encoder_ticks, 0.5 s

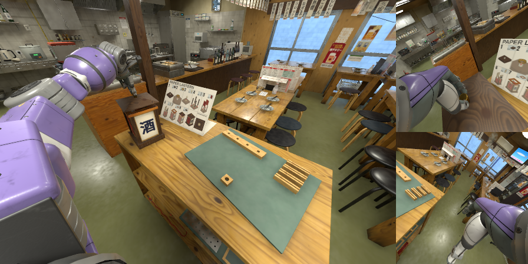R joints 84 88 -37 121 -97 82 -148, 421 -360 354, 0 0 -100, 100 0 0, 96, tips 15 -12 123, 21 106 124, 4 106 125, -13 107 122. L joints 99 81 -59 55 54 -71 51, 433 752 303, 18 -1 -98, -26 -97 -4, 14, tips 15 -30 124, 23 -59 125, 7 -59 125, -10 -43 56. Torso joints 473. Base. Head 40 37. Camera 132 56 556, 61 51 -60, 65 -76 0
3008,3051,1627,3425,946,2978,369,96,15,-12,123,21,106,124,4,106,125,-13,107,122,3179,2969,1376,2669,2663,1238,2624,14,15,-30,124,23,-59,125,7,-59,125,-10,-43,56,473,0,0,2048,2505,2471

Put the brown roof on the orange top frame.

3007,3052,1627,3424,946,2978,369,96,15,-12,123,21,106,124,4,106,125,-13,107,122,3166,2961,1371,2663,2655,1237,2645,0,16,-56,114,21,-46,120,5,-45,118,-10,-43,56,473,0,0,2048,2506,2470
